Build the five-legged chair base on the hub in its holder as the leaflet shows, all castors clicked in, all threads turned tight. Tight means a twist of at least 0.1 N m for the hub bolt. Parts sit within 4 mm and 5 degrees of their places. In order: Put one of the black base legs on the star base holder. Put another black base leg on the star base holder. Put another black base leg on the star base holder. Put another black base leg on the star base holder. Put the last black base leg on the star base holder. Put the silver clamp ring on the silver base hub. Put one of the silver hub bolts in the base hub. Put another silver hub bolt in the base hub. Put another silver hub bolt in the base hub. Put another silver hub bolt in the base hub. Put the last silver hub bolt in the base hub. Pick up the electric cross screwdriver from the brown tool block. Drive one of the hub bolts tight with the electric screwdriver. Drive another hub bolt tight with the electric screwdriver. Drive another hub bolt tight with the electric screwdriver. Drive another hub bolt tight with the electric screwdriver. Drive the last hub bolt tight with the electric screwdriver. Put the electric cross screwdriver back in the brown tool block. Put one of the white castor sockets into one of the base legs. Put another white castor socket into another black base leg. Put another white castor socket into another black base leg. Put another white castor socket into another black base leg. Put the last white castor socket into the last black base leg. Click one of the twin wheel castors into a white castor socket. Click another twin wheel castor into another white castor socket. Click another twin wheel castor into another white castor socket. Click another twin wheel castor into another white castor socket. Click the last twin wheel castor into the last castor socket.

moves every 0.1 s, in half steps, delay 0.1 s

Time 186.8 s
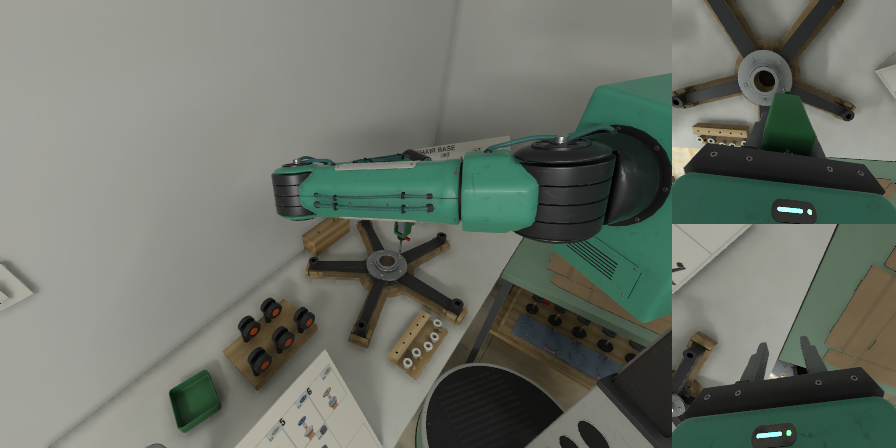C540 R648674460500600500598500483047e734583457 L546662433500600500573500569042e478583373

hold
hold
L501498498502494501500
L503496499502484501500
L502492501502486501500
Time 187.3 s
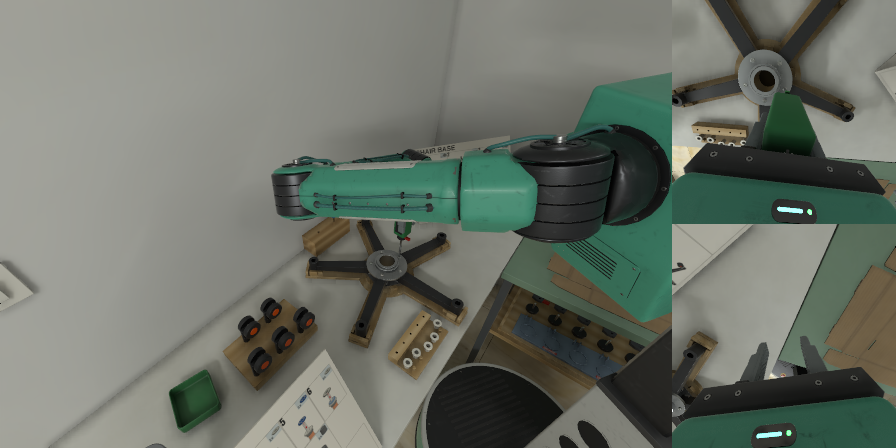C540 R648674460500600500598500483047e734583457 L546662433500600500571500570042e478583373

L500484500
L493472501
L480464507
L450466523
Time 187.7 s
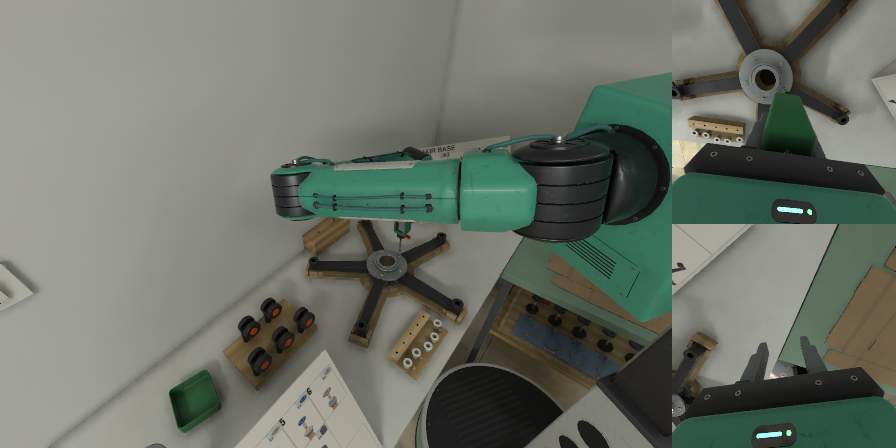C540 R648674460500600500598500483047e734583457 L545659433500600501567500574042e478583372

L419472536
L395480546500502500500
L387486549e491478485
L384492552e494480493
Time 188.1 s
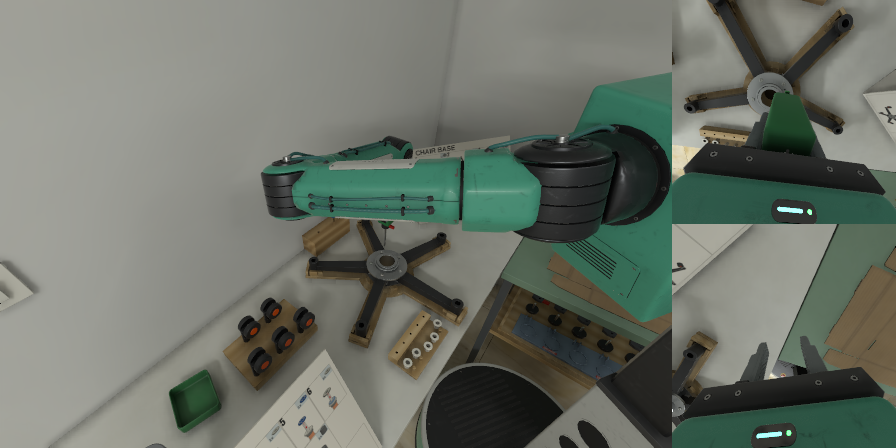C540 R648674460500600500598500483047e734583457 L531654440500600501568499574042e475579367

L384494552501502503500
L385498550501504503500
L387500551
L387502551502502501500
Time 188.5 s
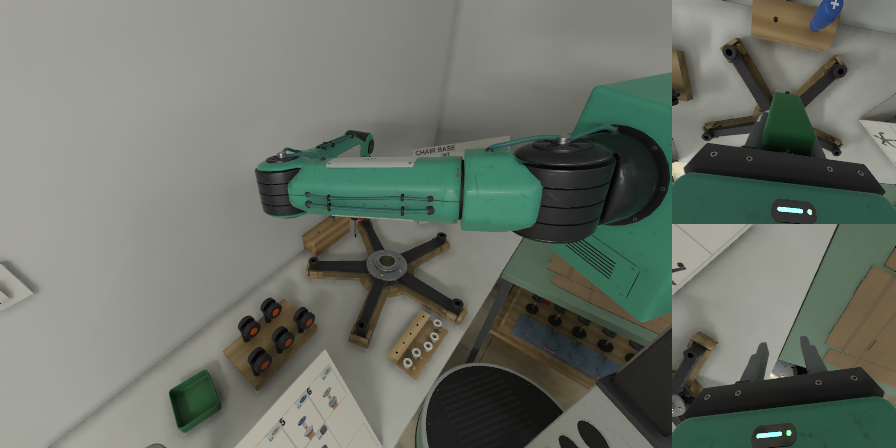C540 R648674460500600500598500483047e734583457 L506653452500600500569500572042e474576366

L387502549502502501500
L400504544
L420504537501502503500e517504539
L446506526e515504536
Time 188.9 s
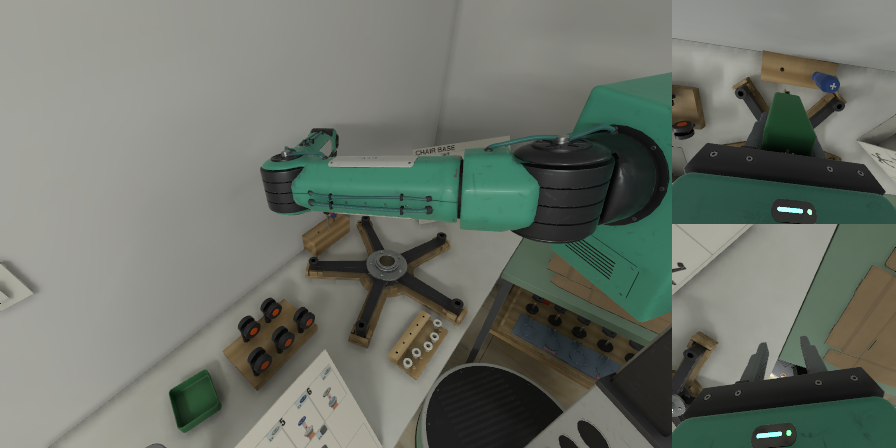C540 R647674460500600500598500483047e734583457 L483655462501600501570499572042e476577371

L470508516e513506527
L490506504e508504518
L498500499e504504510
hold
